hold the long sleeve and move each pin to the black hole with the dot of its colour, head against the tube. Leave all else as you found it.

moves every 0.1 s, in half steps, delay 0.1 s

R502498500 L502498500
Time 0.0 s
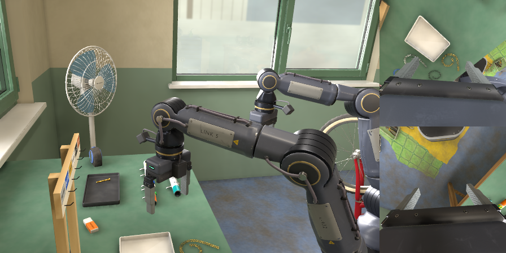C519 R563605505500600500435500424110e640560497 L490613425500600500565500576110e561564392

R502496500 L502496500
R504490501e500492500 L502490500e500492500
R504482501e500480500 L504480499e500482500
R502472498e500472500 L504472499e500472500
R502464498e500464502 L502464500e500464502
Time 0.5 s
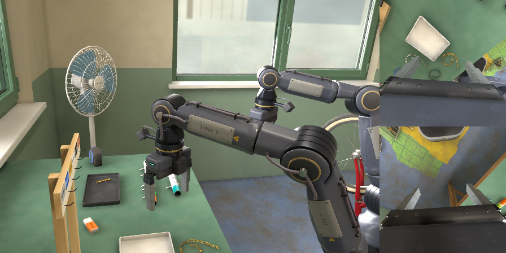C519 R563603505500600500435500424110e640559497 L490610425500600500565500576110e560562392

R502458500e500458502 L502456500e498460502
R504450503e498458500 L502448500e498458502
R502446500e496460499 L502446500e498460502
R502448498e496460499 L502450500e498460502
R502456500e498460500 L502456498e500460502
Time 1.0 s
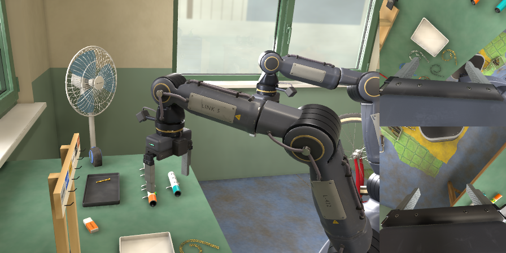C519 R563590505500600500435500424110e640548497 L490597425500600500565500576110e560551393

R502458500e500458500 L502456498e500458502
R504458501e500458500 L504456501e500458500
R504460501e500458500 L504458501e500458500
R502458500e500460500 L502458500e500460502
R502458498e500458502 L502456500e498458502
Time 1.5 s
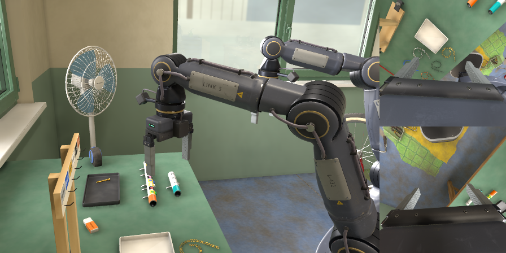C519 R563579505500600500435500424110e640537497 L490586425500600500565500576110e560540393

R502456498e500458500 L502454500e498458500
R504458501e500458500 L504458501e500458500
R504456501e498458500 L504456501e500458502
R502454500e498458500 L502454500e500458502
R502456500e498458500 L502456498e498458500
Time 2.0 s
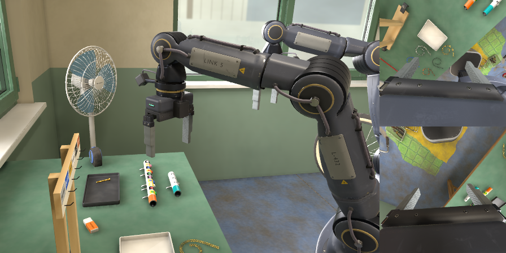C519 R563567505500600500435500424110e640525497 L490574425500600500565500576110e560528393

R502458500e500458502 L502458498e498458500
R504458501e500458502 L504456501e500458502
R504456501e500458500 L504454501e500458502
R504456499e500458500 L504454501e498458502
R502458498e500460500 L502458500e498460500
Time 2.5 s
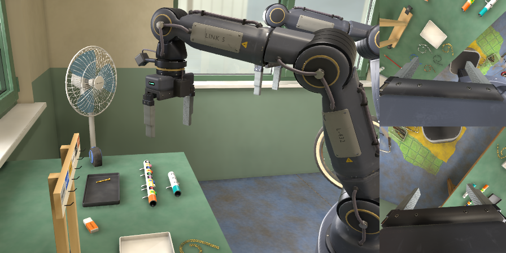C519 R563554505500600500435500424110e640511497 L490562425500600500565500576110e560515393

R502456500e498458500 L502456500e498458502
R502458500e498458500 L502456498e500458502
R504458501e500458500 L504456499e500458502
R504456501e500458500 L504454501e500458500
R504454499e500458502 L504454501e498458500
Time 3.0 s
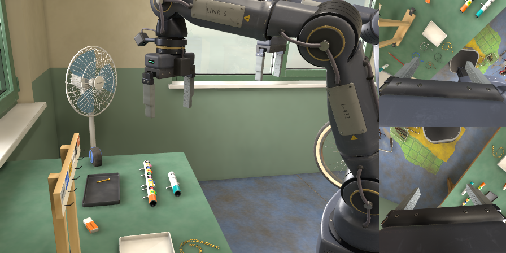C519 R563544505500600500435500424110e640502497 L490552425500600500565500576110e560505393

R502460498e500458502 L502460500e498458500
R504468501e502458502 L502468500e500458500
R504478501e502468500 L504476501e500468500
R504484501e500482500 L504484501e500482500
hold
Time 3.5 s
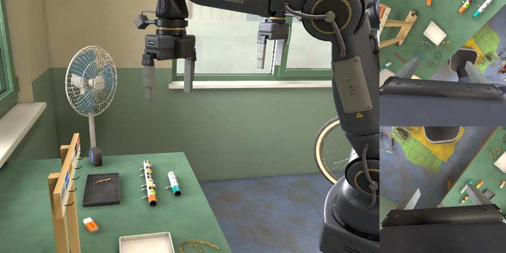C519 R563536505500600500435500424110e640490497 L490543425500600500565500576110e561494392

hold
hold
hold
R497510491497512506460 L501512508506486501460
R491524480494524511460 L497528518512470502460
R484538471491538517460 L495546530518456501460
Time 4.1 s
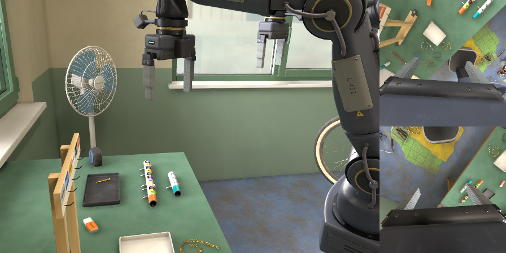C519 R562536504499600499432498427110e641490497 L490544426500600502562499578110e561494392

R478548462489548520500 L492560537522442499500
R474550457486554522500 L490566541525436498500
R474552457482554524460 L490566541527436496500
R476550460480552523460 L491564541528438492500
R476552460477552521460 L491566541528438488460
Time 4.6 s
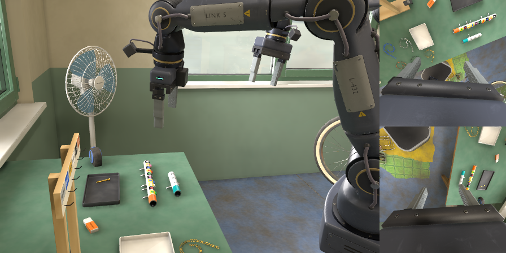C519 R556549494479597492410478463067e647488495 L486560436496598521515480597094e560494392

R474552457475552520467 L489566543530438487462
R474552457473552520500 L489566543531438485500
R476550458469550519500 L490564541529440480500
R476550458467548519500 L491566541530442476500
R476550460465546517500 L490566541532444475500
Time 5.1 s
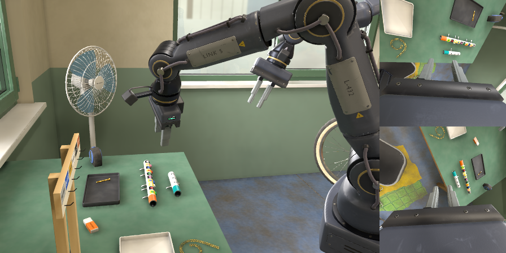C519 R549564483457589485410459517020e649487493 L483579447491590542457458580042e555497393

R476550458463544516500 L490564541533444473500
R474550457461544516500 L490564539531446470500
R474550457459542516500 L491562541533448469500
R476550460457540514500 L491562541534450467500
R478550460455538513500 L490562539534452465500
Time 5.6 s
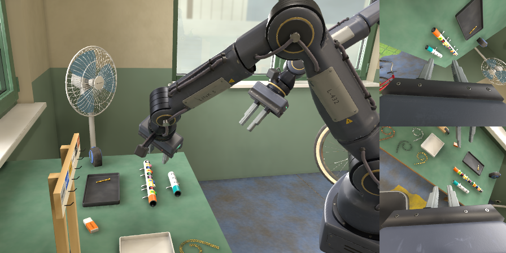C519 R541579470436573477436465568020e639490495 L479599459486576564412461528042e542507395

R476554458453536513500 L490566541535454461500
R474554457453534513500 L489568543535458461500
R473558451456528511500 L488578549530464462500
R472564447462522510500e405608564 L486586550525470470500
R475556454479512507500e421584526 L489576543515484482500
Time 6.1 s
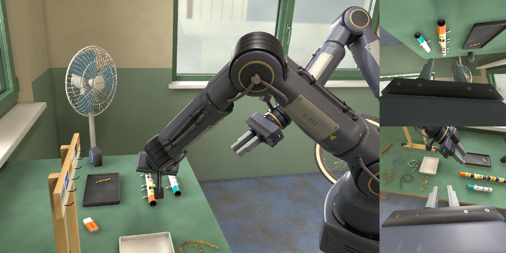C519 R534594459423558473462492592020e622506513 L476616469483562577401490486042e529522394

R485540465e447552502 L493554529507494495500
R497518483e474524498 L500524514
R501508494500500500500e490510500
R502500500e498502500
hold
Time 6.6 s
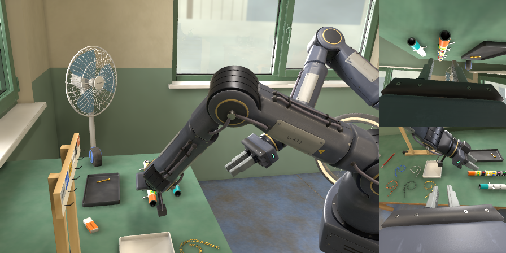C519 R530603452420553472467500595020e610519515 L473629476482557580402499478042e522535396

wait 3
R504496501 L504496501
L504494501
R504496501
hold
hold
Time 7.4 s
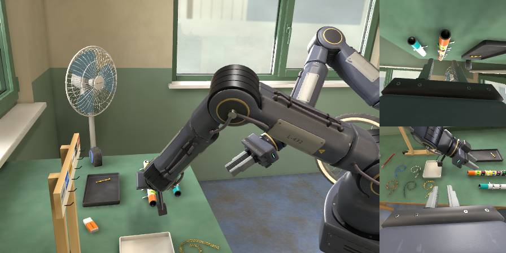C519 R530603452420553472467500594020e610518515 L474629476481557580402499478042e522535396

hold
L502516502500502500500
L501534504
L501544506500502498500
L501544506
L502540502
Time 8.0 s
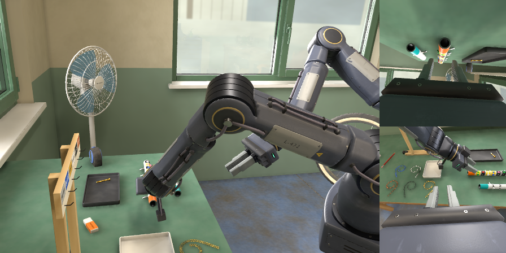C519 R530603452420553472467500594020e610518515 L473636477483557580402500480042e519542397

L502534500
L502522500
L504514501
L504506501
hold
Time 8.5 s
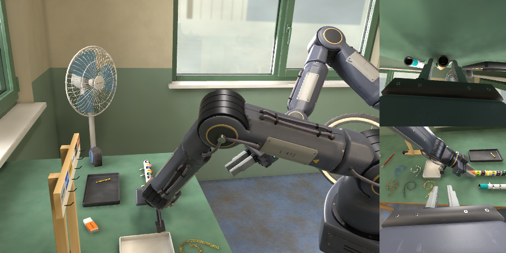C519 R530603452420553472467500594020e610518515 L473644477483557580402500480042e518548397

hold
L502498500500500500460
L502498500500500500460
L502498500500500500460
hold
L504498499500500500471
hold
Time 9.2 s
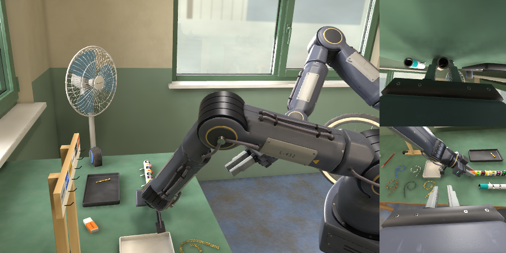C519 R530603452420553472467500594020e610518515 L473644477483557580402500480025e518548397

hold
L502498500
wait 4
L504480488492500499500
L508460475484500498500
L510436461474500496500
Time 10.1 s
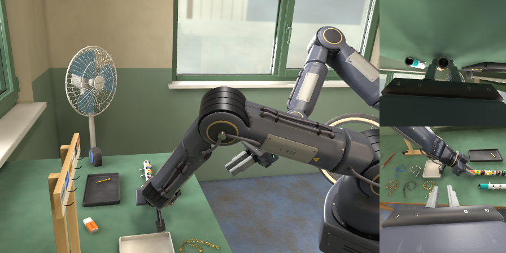C519 R530603452420553472467500594020e610518515 L473642476484561578402500480025e518546398

L512422449470502495500
L511414441466502495500
L510416439469502493500
L508418434468502495500
L508420434468502495500
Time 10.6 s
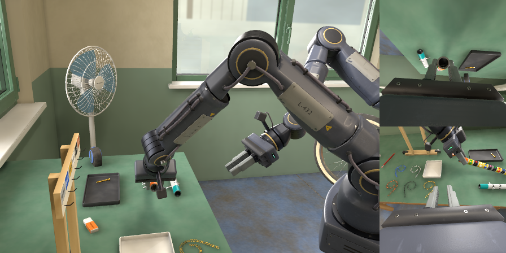C519 R530603452420553472467500594020e610518515 L476622461489582556402500481025e532518408

L511420433466504495500
L512424435466504495500
L514428437466504495500
L520432440468504495500
L525436445468506497500
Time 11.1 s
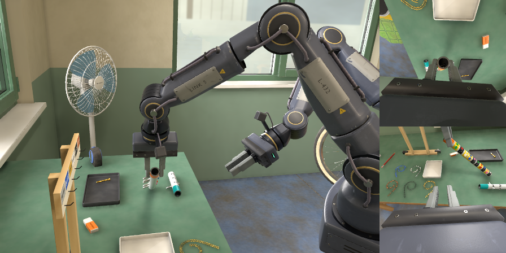C519 R530603452420553472467500594020e610518515 L479602443496596527401500484025e546505414

L530438450466506497500
L536444461466506497500
L541450468468506497500
L550454476468506497500
L557458483466506497500
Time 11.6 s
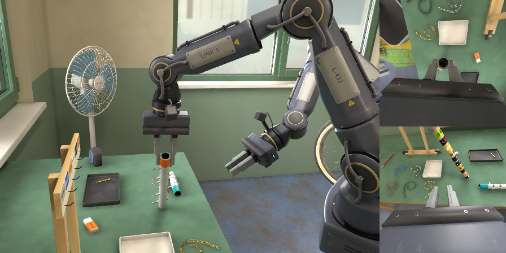C519 R530603452420553472467500594020e610518515 L488588431500600495401499489025e557497418

L563460496466508497500
L568466507466508497500
L568472517468506497500
L561476526468506497500
L533478536471506491500
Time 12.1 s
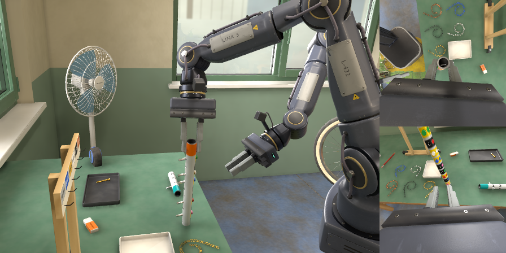C519 R530603452420553472467500594020e610518515 L506579433501591459400500496025e571494427

L502478541476504486500
L480486537482504485500
L476492527488502488500
L486496514495502493500
hold
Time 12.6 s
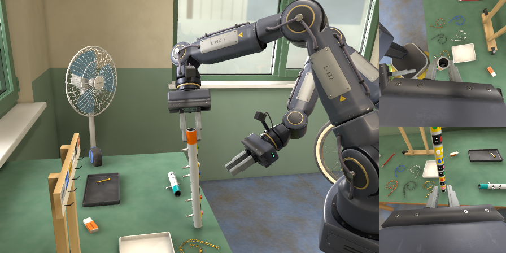C519 R530603452420553472467500595020e610518515 L503576441511583446401511498025e565502439

hold
hold
R483492493 L499502504
R460486486 L499510506500498498500
R441480478 L499512504
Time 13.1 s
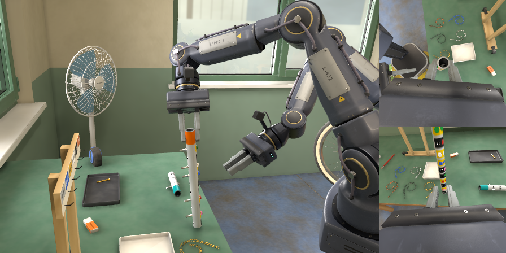C519 R528602451420553472467500594020e609518514 L502577441510584446401511499025e564503440

R433478475 L502510500498500500500
R441478478 L506510499
R460484486 L506516499
R479490493
hold
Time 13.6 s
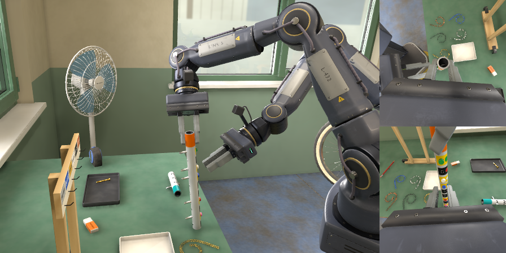C519 R513597446420553472467500594020e604517503 L502579442511583446401511498025e563504441

R500498500
hold
hold
hold
R488502500
R476504498500500502500
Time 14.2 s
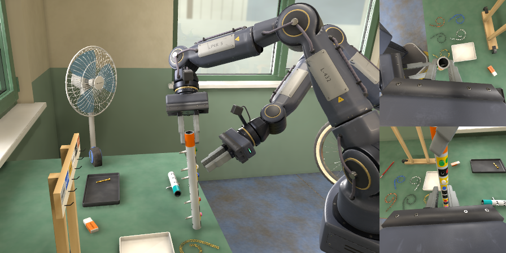C519 R512597446420553472467500594020e604517503 L502579442511583446401511498025e563505441

R479504495
R486500496
hold
hold
hold
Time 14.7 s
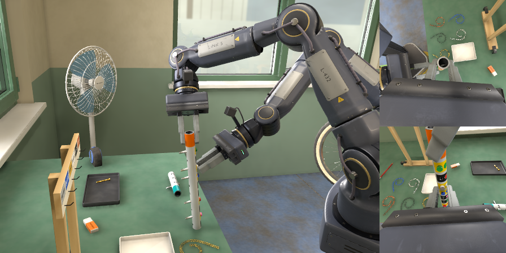C519 R508598445419552472467500594020e602519502 L502579442511583446401511498025e563505441

R500498498500500500480
hold
hold
R502500500
hold
hold
